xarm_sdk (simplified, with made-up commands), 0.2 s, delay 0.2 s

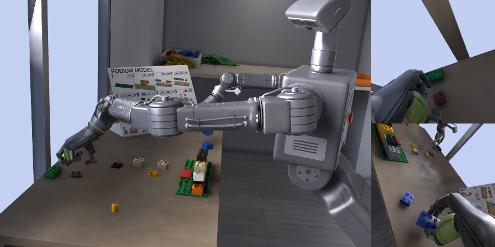R 486 -343 795, 0 0 -100, 58 81 -1, 26, tips 15 25 124, 24 66 125, 6 67 125, -10 40 62, -21 40 56. L 687 234 771, 1 -1 -100, -75 -66 0, 28, tips 16 -17 107, 16 -77 107, 6 -44 74, -10 -40 66, -22 -39 60. Base. Camera -128 1256 1293, 39 -88 -27, -91 -42 6
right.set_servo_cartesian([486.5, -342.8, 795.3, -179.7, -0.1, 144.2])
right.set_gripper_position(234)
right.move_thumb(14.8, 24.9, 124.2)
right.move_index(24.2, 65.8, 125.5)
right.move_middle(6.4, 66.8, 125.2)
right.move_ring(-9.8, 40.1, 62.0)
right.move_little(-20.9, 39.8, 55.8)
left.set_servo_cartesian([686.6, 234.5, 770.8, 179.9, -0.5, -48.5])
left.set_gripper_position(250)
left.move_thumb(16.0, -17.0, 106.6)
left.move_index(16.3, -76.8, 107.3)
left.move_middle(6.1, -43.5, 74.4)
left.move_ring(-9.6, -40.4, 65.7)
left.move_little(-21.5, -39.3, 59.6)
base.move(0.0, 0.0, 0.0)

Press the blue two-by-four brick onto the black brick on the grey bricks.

right.set_servo_cartesian([450.4, -246.0, 818.4, -180.0, -0.3, 132.6])
right.set_gripper_position(102)
right.move_thumb(16.4, 44.8, 119.1)
right.move_index(22.7, 54.7, 122.5)
right.move_middle(6.0, 57.4, 122.1)
right.move_ring(-9.7, 40.9, 57.7)
right.move_little(-20.7, 39.6, 52.8)
left.set_servo_cartesian([686.7, 234.7, 770.7, 179.9, -0.5, -48.5])
left.set_gripper_position(246)
left.move_thumb(15.8, -16.9, 106.9)
left.move_index(15.9, -77.1, 107.5)
left.move_middle(6.1, -43.6, 74.0)
left.move_ring(-9.7, -40.4, 65.8)
left.move_little(-21.3, -39.2, 59.3)
